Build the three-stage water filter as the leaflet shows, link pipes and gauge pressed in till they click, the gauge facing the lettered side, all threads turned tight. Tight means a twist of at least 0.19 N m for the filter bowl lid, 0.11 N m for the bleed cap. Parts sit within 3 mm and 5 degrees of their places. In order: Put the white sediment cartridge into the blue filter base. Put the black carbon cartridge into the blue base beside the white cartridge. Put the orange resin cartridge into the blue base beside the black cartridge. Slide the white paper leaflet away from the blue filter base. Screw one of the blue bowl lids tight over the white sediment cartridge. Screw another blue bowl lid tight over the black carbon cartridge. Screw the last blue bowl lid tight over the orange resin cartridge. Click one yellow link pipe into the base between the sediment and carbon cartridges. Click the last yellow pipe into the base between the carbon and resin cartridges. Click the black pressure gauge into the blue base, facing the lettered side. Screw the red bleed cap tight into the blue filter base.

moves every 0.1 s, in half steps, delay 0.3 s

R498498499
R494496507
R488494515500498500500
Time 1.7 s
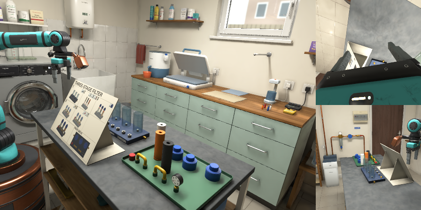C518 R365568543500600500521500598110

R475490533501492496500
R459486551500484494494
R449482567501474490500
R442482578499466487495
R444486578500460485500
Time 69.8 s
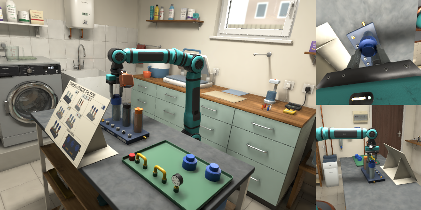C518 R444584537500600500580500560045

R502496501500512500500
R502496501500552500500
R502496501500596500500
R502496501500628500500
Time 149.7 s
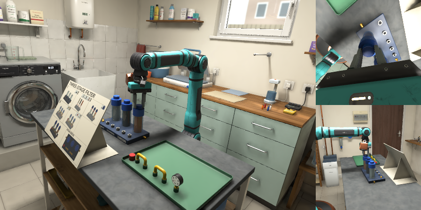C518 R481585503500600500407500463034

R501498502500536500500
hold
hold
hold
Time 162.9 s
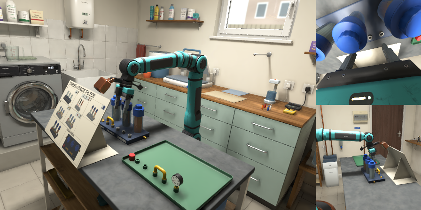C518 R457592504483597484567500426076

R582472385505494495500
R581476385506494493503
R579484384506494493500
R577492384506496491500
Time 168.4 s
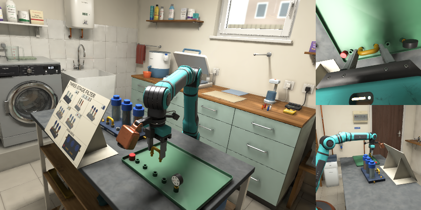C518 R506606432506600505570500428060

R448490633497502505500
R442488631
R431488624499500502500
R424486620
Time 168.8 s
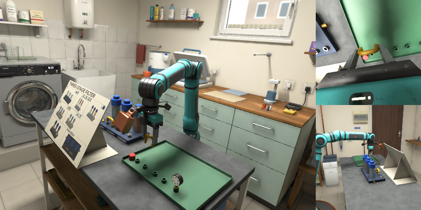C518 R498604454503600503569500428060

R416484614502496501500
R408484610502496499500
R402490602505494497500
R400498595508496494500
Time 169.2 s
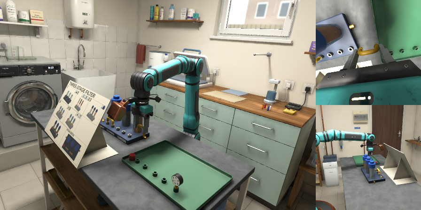C518 R486603475503600502569499427060

R405512576508496494500
R417526556508496494500
R441534534505496497500
R466532518504496499500
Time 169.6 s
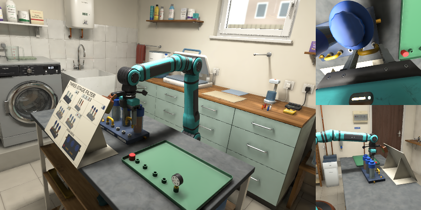C518 R469602492505600504571499429060

R488520507
R497508503
hold
hold
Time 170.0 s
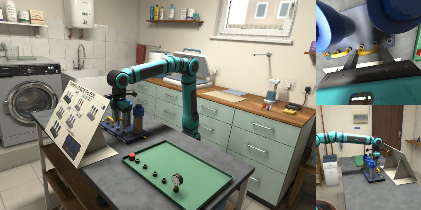C518 R459607498507599508572500431060

hold
R502500501
R502506501
R502510501
R502510501
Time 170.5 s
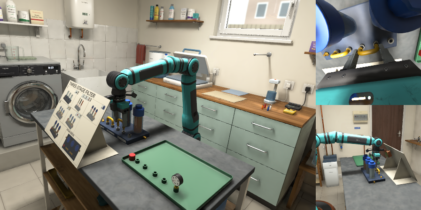C518 R459608498507599508572500431060

R502510501
R501510502
R501512502
R501514502
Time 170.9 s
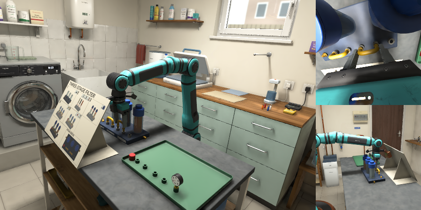C518 R459610498507599508572500431060

R501514502
R501516502
R501514502
R501518502
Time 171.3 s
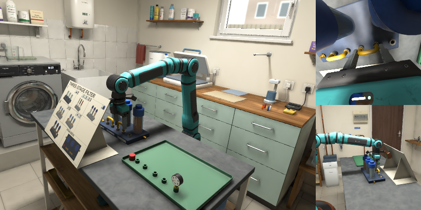C518 R459613498507599508572500431060

R501520502
hold
R502512501
R502506501
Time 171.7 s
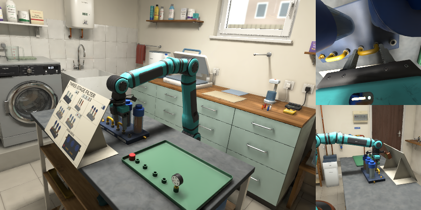C518 R459613498507599508572500431060

R501498502
R501494502
R501492502
hold
hold
R501494502
R501496502498500499516
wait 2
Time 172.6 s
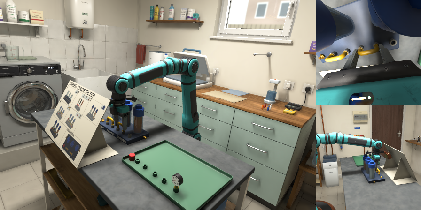C518 R459613498507599508572500431060

hold
R502498501
hold
hold
R501486502
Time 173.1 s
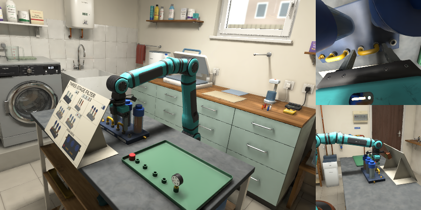C518 R459613498507599507572500431076

R503474503
R516454502499504502500
R532444498497506503500
R554444485495506505500
R570454469494504507497
R585470444494502507497
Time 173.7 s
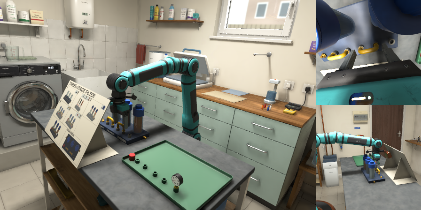C518 R459610498507599507572500431076

R592480425494502507500
R594490411495500505500
R594494405495498505500
R589496402495498503500
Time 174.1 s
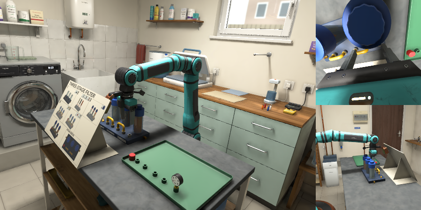C518 R470602493504600504570500429073

R584494396495500503496
R577492392495500503500
R574490387495502503500
R570486386495500503500
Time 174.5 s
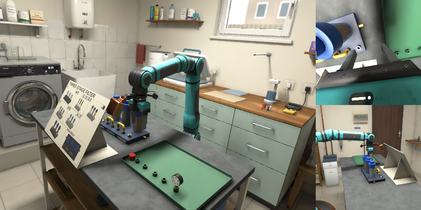C518 R483601479501600502570501429073

R567486383495502503497
R564484385495502503500
R563484382495502503500
R562486384495502503500
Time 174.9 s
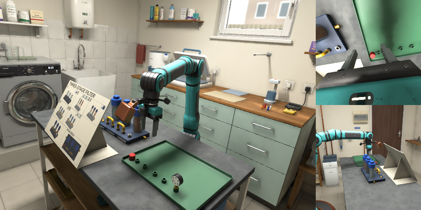C518 R498600458499600500570501429069

R563486382495500505497
R563486382495500505500
R563488382495500505500
R562494384495502503500
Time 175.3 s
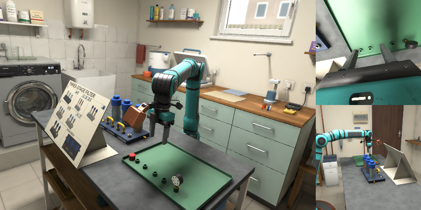C518 R509598438496600497569501428066

R559502387495502503500
R551514404
R541526424496500501500
R528530451498500501500
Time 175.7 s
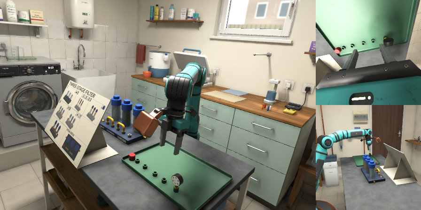C518 R519596418494600495569501428063

R517528476
R506518491
hold
hold
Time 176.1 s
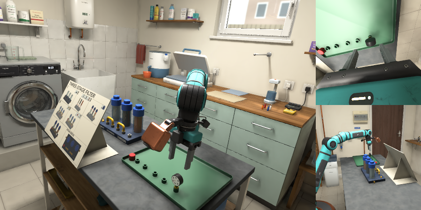C518 R527600403493599493569500427063

hold
R501506502
R499518502
R498538501
R498552499
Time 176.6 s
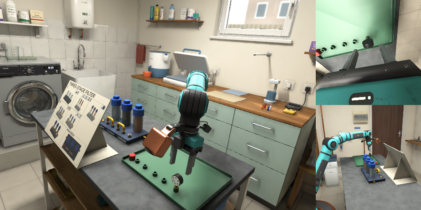C518 R527603401492599493569500427063

R496556499
R498550499
R498534499
R500520500
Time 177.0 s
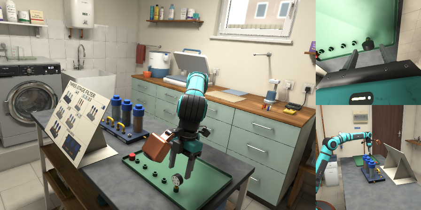C518 R527608401492599493569500427063

R500508500
hold
hold
R501496502498500499460
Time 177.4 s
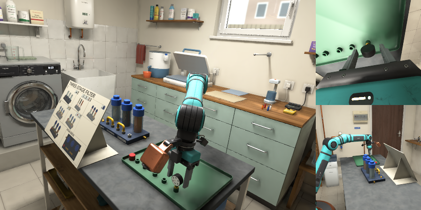C518 R526616401492599493569500427063

R501496502500500500460
R501496502500500500460
R501498502500500500461
hold
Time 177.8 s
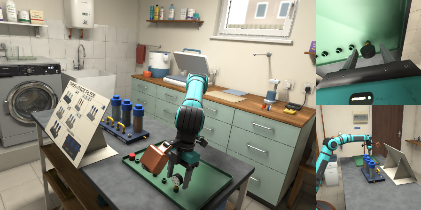C518 R526616401492599493569500427055

hold
R501486502
R501474502
R500458506
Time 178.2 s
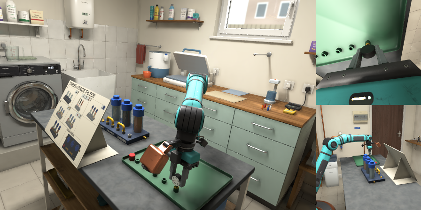C518 R526616401493599493569500427038

R497448512
R487442532
R475446555
R459456584502498499500
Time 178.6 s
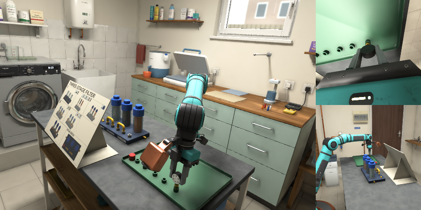C518 R526613401493599493569500427038

R448466608
R440478623503498497500
R437484628
R436490630502500499500
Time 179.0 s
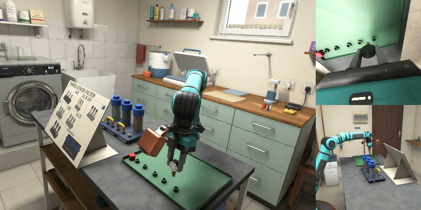C518 R522605408493599493569500428038

R437492628502498499500
R437494628504498499500
R435494627
R435494627502498499500
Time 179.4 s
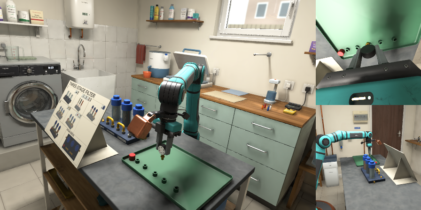C518 R511602429495600494570499428038

R433494627502496499500
R429492626502492501500
R426490623501492502500
R419490615499492504500
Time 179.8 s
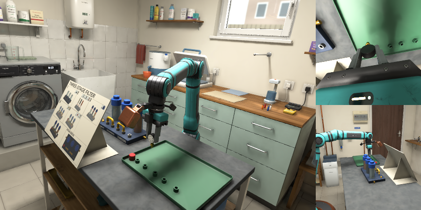C518 R501602448496600495570500429038

R413490607497494505500
R417500587495500505500
R426508567495504505500
R447520542
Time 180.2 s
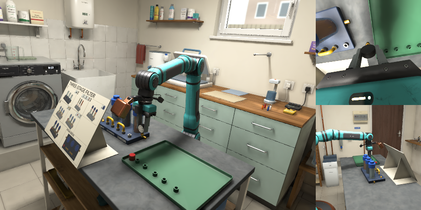C518 R487601471496600495573500432038

R469524523499504504500
R487518509
R497508503
hold
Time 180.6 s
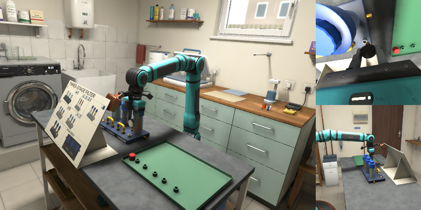C518 R474602484494600492573499432038

hold
R502502501
R502506501
R502510501
R499510502
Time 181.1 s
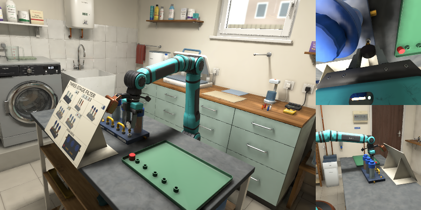C518 R472605485493599492572500431038

R501510502
R501510502
R501512502
R501514502
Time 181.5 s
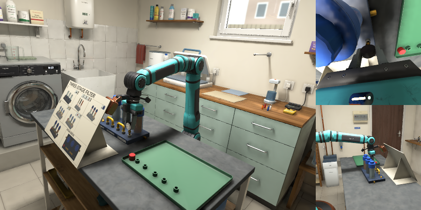C518 R472607484493599492572500431038

R499516502
R501514502
R501514502
R501520502
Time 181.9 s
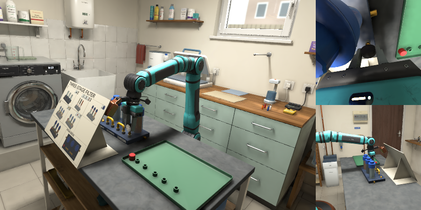C518 R472609484493599492572500431038

hold
hold
R499512502
R499506502
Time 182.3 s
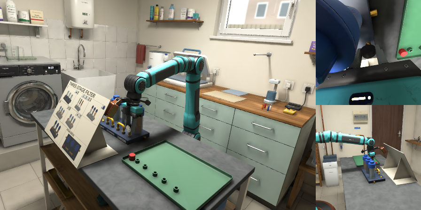C518 R472610484493599492572500431038

R499500502
R499494502
R499492502
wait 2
R499494502
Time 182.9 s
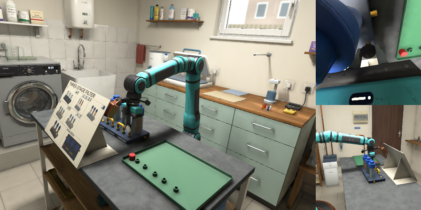C518 R472610484493599492572499431038

R499496502500500500518
hold
R499498502
R502498501
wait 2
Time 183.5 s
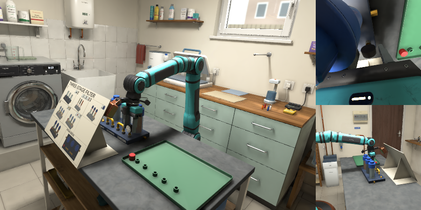C518 R472610485493599492572499431056

hold
R501486502
R503472503500498500500
R511456499502490501500
R520448495502476499500
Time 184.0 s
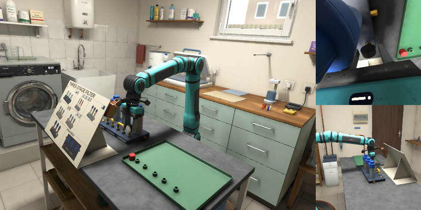C518 R472610484493599492572499431056

R531456484505456497500
R538466473507438496496
R541482455510424494500
R537488438512414495496
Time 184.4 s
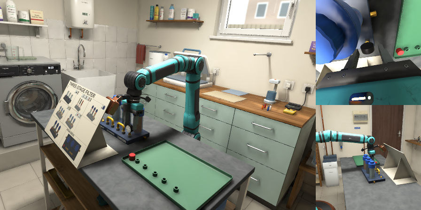C518 R473605484494600493576500435056

R527496422514410495500
R518500412513408497495
R511502406513410499500
R509504403512410501497
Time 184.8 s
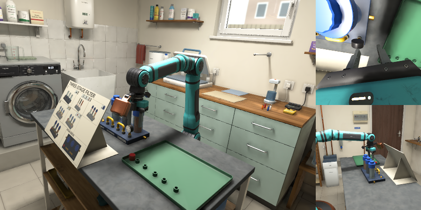C518 R479601477498600496596500470048

R507510405512412503500
R506518406511416505500
R503530420509428505500
R503538436507444504500
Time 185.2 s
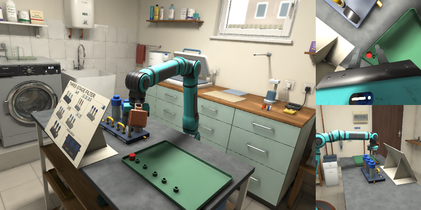C518 R482601461499600504597500524040

R502540461503464503500
R501534480501482502500
R501520496
hold
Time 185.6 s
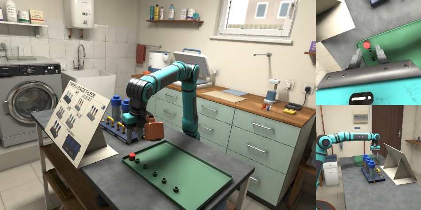C518 R482606447493599509577500564040

R501500502
hold
hold
R501504502
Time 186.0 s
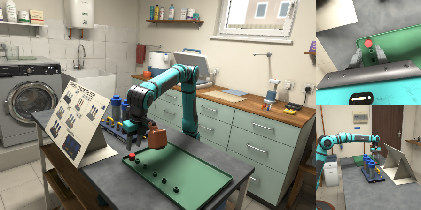C518 R482611444491599509571500570040

R499514504
R498530506
R498542508
R498546508
R498540506
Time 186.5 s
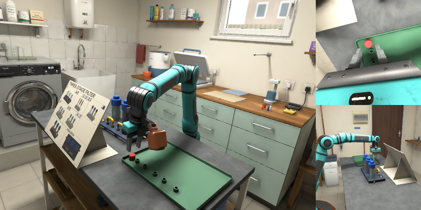C518 R482613444491599509571500570040

R499526504
R499516504
hold
R501502502
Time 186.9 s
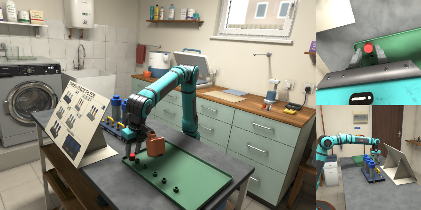C518 R481620445491599509571500570040

hold
R502498501500498500460
R501496502
hold
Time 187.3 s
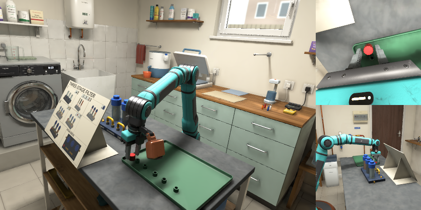C518 R481622445491599509571500570040

hold
hold
hold
R501484502
R501470504498502499500
